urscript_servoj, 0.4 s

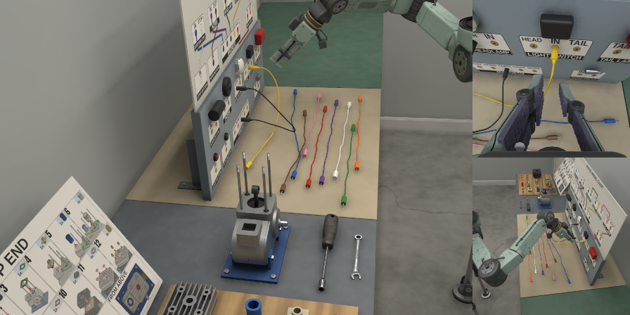R joints 70 98 -71 116 76 -73 46, 799 -74 203, 68 4 -73, 7 -100 1, 22. Torso joints 610. Base. Camera 513 1501 812, 24 -82 -52, -97 -23 -8
servoj([1.2278, 1.7140, -1.2375, 2.0184, 1.3239, -1.2678, 0.7958])
rq_move(209)
set_torso([0.610])
set_base([0.000, 0.000, 0.0000])

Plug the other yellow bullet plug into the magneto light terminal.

servoj([1.2839, 1.7486, -1.1037, 2.1108, 1.6450, -1.3818, 0.5537])
rq_move(183)
set_base([0.000, 0.000, 0.0002])
